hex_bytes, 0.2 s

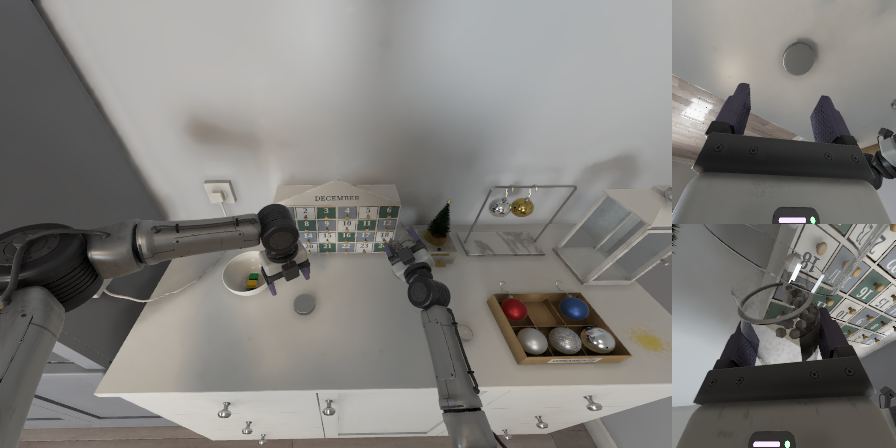R 186 528 496, -19 0 98, -79 59 -15, 71. L -116 521 364, 0 100 0, 86 0 51, 76. Base. Camera 1524, 0 68 73, 100 0 0

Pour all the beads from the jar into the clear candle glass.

8147DA8037F67FD8FC591800800800800800800322800800800
